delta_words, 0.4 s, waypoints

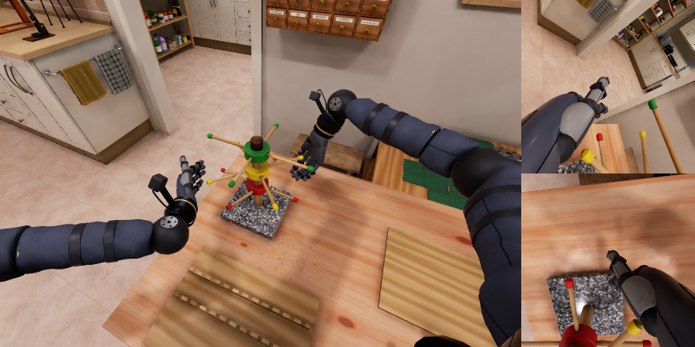R 82 480 491, -83 48 -28, 44 87 21, 0, tips 56 104 75, 21 106 124, 4 107 126, -13 107 121, -32 103 103. L -130 440 426, 65 12 75, 74 -29 -60, 0, tips 56 -104 75, 21 -105 125, 4 -106 126, -12 -107 122, -32 -102 104. Base. Head -10 47. Camera 641, 0 73 68, 100 0 0

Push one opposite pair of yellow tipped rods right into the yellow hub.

R left 5 down 6 near 8 tipnear 3 cw 1t500500500i500500500m500500500l500501499 L right 18 down 10 away 13 tipaway 7 cw 3 tipleft 5t500500500i500499499m500500500r500500500l500498500
